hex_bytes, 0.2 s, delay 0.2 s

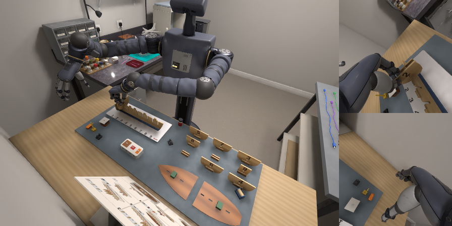R -405 436 595, 0 100 0, -45 0 -89, 96, tips 15 -12 123, 21 106 124, 4 106 125, -13 107 122, -28 104 102. L -249 557 679, -18 98 -9, 80 9 -59, 0, tips 16 -39 125, 24 -54 125, 7 -53 126, -10 -43 56, -22 -42 51. Base. Camera 671, 4 67 74, 100 -6 0

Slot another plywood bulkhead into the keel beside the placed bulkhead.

80080080080080080000080080080080080080080080080080080080080080080081B80E87B800800800FFB800800800800800800800800800800800800800800800800800800
